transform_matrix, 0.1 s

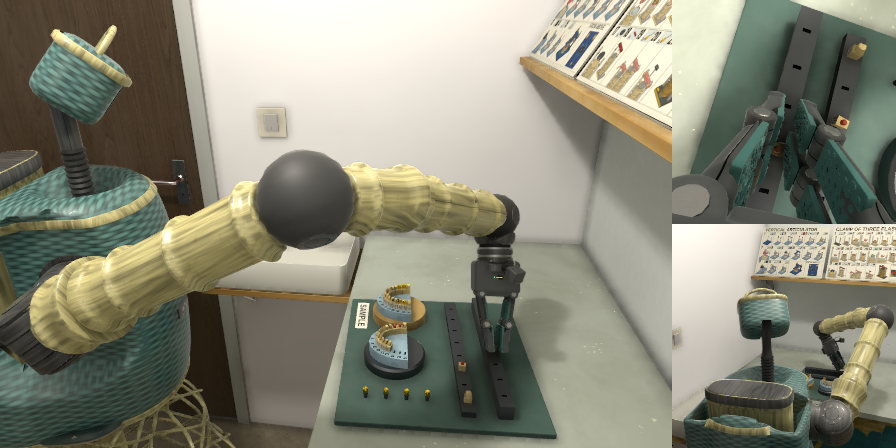R 826 -144 73, -5 -47 -88, -99 11 0, 12. Base. Camera 555 -885 646, -2 91 -40, 100 0 -4
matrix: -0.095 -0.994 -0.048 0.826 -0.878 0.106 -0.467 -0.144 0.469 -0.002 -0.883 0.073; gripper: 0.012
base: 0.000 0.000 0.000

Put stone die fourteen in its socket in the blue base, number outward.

matrix: -0.087 -0.995 -0.044 0.825 -0.879 0.098 -0.467 -0.144 0.469 -0.002 -0.883 0.090; gripper: 0.000
